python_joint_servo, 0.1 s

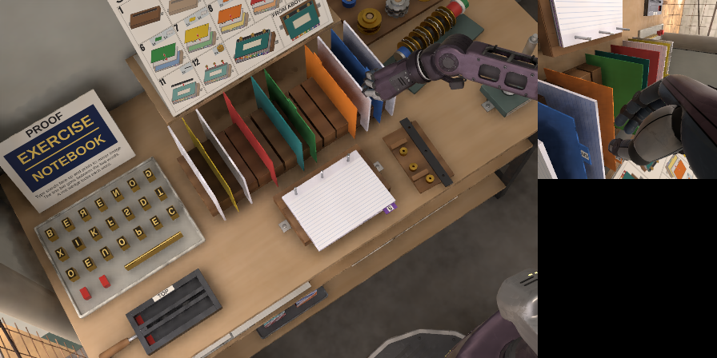R joints 88 62 -97 83 118 -37 -106, 607 -280 204, 73 -9 -68, -3 99 -17, 13, tips 13 26 105, 20 52 105, 5 52 105, -8 34 56, -18 32 50. Torso joints 688. Base. Camera 140 264 1413, 34 -18 -92, -64 -76 -9
arm.servo_j([1.539, 1.086, -1.691, 1.456, 2.056, -0.643, -1.846])
arm.gripper.move(0.013)
arm.move_thumb(0.013, 0.026, 0.105)
arm.move_index(0.020, 0.052, 0.105)
arm.move_middle(0.005, 0.052, 0.105)
arm.move_ring(-0.008, 0.034, 0.056)
arm.move_little(-0.018, 0.032, 0.050)
torso.move(0.688)
base.move(0.000, 0.000, 0.000)

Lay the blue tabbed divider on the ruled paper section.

arm.servo_j([1.500, 1.010, -1.642, 1.249, 2.181, -0.715, -1.827])
arm.move_little(-0.017, 0.033, 0.049)
